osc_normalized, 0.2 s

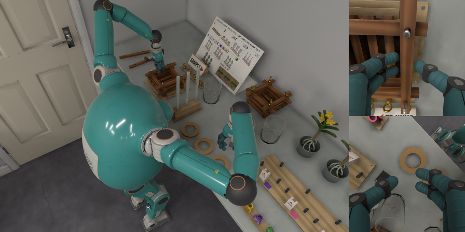R 305 -313 206, -1 -1 -100, -70 71 0, 25, tips 0 -22 146, 12 21 147, -12 20 146. L 360 393 93, 5 0 -100, 3 100 1, 23, tips 0 20 145, 12 -20 146, -12 -20 147. Base. Camera -232 -705 1178, 34 53 -78, 85 -53 1

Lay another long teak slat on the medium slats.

[0.000, 0.000, 0.000, 0.000, 0.000, 0.000, 0.60, 0.000, 0.000, 0.000, 0.000, 0.000, 0.000, 0.000, 0.000, 0.000, 0.000, 0.000, 0.006, 0.000, 0.000, 0.000, 0.60, 0.000, 0.005, 0.006, 0.000, -0.002, 0.006, 0.000, 0.000, 0.000, 0.000, 0.000, 0.000]
